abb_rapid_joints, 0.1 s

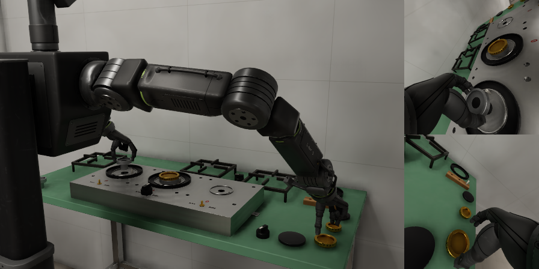R joints 46 91 -90 79 92 -10 12, 384 -631 54, 0 0 -100, 94 -34 0, 72, tips 13 -3 105, 20 82 106, 5 82 106, -8 34 55, -18 33 50. L joints 84 54 -112 117 47 -37 43, 467 134 116, -1 1 -100, -76 65 1, 51, tips 13 -9 105, 20 -72 105, 5 -72 105, -8 -35 48, -18 -34 44. Torso joints 783. Base. Camera -585 -784 521, 85 47 -22, 48 -88 -1
T_ROB_R: MoveAbsJ [45.5,90.9,-89.7,78.5,91.9,-10.3,11.8], vmax, fine, tool0;
T_ROB_R: g_MoveTo 72.2;
T_ROB_R: Set_thumb [12.5,-3.1,104.5];
T_ROB_R: Set_index [20.1,81.7,105.7];
T_ROB_R: Set_middle [5.4,81.7,105.7];
T_ROB_R: Set_ring [-8.4,34.2,55.3];
T_ROB_R: Set_little [-18.0,33.1,49.5];
T_ROB_L: MoveAbsJ [84.0,53.8,-112.2,117.1,47.4,-37.2,43.3], vmax, fine, tool0;
T_ROB_L: g_MoveTo 50.7;
T_ROB_L: Set_thumb [13.0,-8.6,104.5];
T_ROB_L: Set_index [19.9,-72.2,105.4];
T_ROB_L: Set_middle [4.8,-71.7,105.3];
T_ROB_L: Set_ring [-8.3,-34.7,48.0];
T_ROB_L: Set_little [-18.1,-33.9,43.6];
Set_torso [783.0];
Set_base [0.0,0.0,0.0];

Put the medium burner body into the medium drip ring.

T_ROB_R: MoveAbsJ [45.5,90.9,-89.8,78.5,92.1,-10.3,11.7], vmax, fine, tool0;
T_ROB_R: g_MoveTo 72.3;
T_ROB_R: Set_thumb [12.6,-3.4,104.5];
T_ROB_R: Set_index [20.1,81.8,105.7];
T_ROB_R: Set_middle [5.3,81.9,105.7];
T_ROB_R: Set_ring [-8.4,34.1,54.7];
T_ROB_R: Set_little [-17.8,33.1,49.6];
T_ROB_L: MoveAbsJ [83.1,53.5,-111.7,116.8,46.0,-37.7,44.8], vmax, fine, tool0;
T_ROB_L: g_MoveTo 36.1;
T_ROB_L: Set_thumb [14.6,-32.0,100.5];
T_ROB_L: Set_index [19.0,-60.5,104.5];
T_ROB_L: Set_middle [4.9,-59.1,103.2];
T_ROB_L: Set_ring [-8.3,-34.8,47.7];
T_ROB_L: Set_little [-17.8,-33.9,43.6];
Set_base [0.1,0.0,0.0];
